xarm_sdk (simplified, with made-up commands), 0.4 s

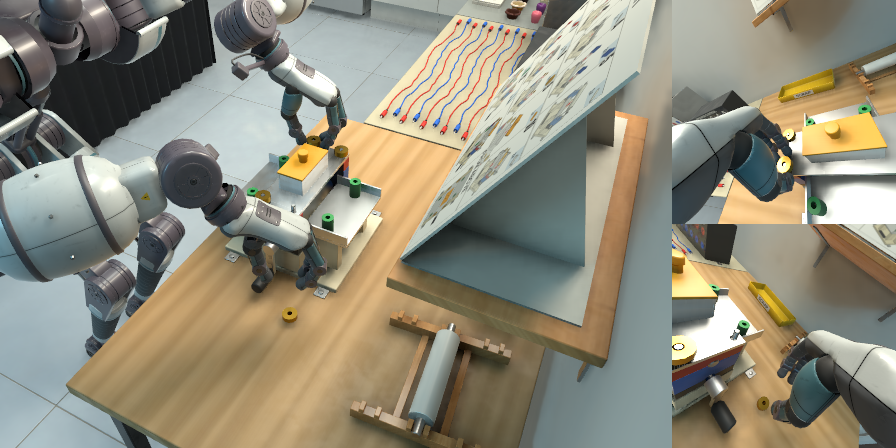R 773 -202 917, 1 0 -100, 91 40 1, 39, tips 21 28 153, 34 88 154, 9 87 154. L 667 93 975, -1 1 -100, -90 -43 0, 25, tips 20 -35 152, 34 -82 155, 8 -79 153. Base. Camera 1121 -715 1607, -32 65 -68, 89 45 1
right.set_servo_cartesian([773.0, -202.0, 916.9, 179.5, 0.4, 113.9])
right.set_gripper_position(281)
right.move_thumb(21.4, 27.9, 153.2)
right.move_index(33.5, 87.9, 154.4)
right.move_middle(8.7, 87.3, 154.3)
left.set_servo_cartesian([667.3, 92.7, 974.9, 179.8, 0.8, -64.6])
left.set_gripper_position(176)
left.move_thumb(19.8, -35.3, 152.1)
left.move_index(34.4, -81.9, 154.6)
left.move_middle(8.0, -78.6, 152.9)
base.move(0.0, 0.0, 0.0)

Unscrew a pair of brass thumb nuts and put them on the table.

right.set_servo_cartesian([773.8, -202.3, 924.8, 179.7, 0.4, 113.9])
right.set_gripper_position(279)
right.move_thumb(20.8, 27.8, 153.0)
right.move_index(34.0, 88.5, 154.4)
right.move_middle(8.7, 88.0, 154.5)
left.set_servo_cartesian([667.3, 93.2, 974.9, 179.6, -0.1, -110.0])
left.set_gripper_position(147)
left.move_thumb(20.9, -37.0, 153.0)
left.move_index(33.3, -77.4, 154.6)
left.move_middle(9.1, -77.4, 154.7)
base.move(0.1, 0.0, 0.0)
